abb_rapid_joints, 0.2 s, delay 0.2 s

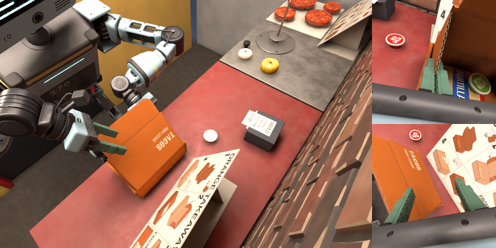R joints 149 30 -93 83 -71 64 -26, 629 -69 1093, 39 48 -78, 92 -24 31, 70. L joints 117 32 -93 124 -164 93 97, 581 103 918, 92 4 -40, 6 -100 4, 2. Torso joints 318. Base. Camera 942 -113 1543, -39 38 -84, 75 66 -5
T_ROB_R: MoveAbsJ [148.5,30.5,-93.0,83.2,-71.3,64.0,-26.3], vmax, fine, tool0;
T_ROB_R: g_MoveTo 70.3;
T_ROB_L: MoveAbsJ [116.8,32.2,-93.2,124.4,-164.4,93.5,96.8], vmax, fine, tool0;
T_ROB_L: g_MoveTo 2.1;
Set_torso [317.9];
Set_base [0.0,0.0,0.0];

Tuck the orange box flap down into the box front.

T_ROB_R: MoveAbsJ [146.3,14.8,-91.1,65.0,-63.6,77.7,-39.7], vmax, fine, tool0;
T_ROB_L: MoveAbsJ [117.0,31.9,-93.1,123.9,-163.3,93.9,96.4], vmax, fine, tool0;
T_ROB_L: g_MoveTo 0.0;
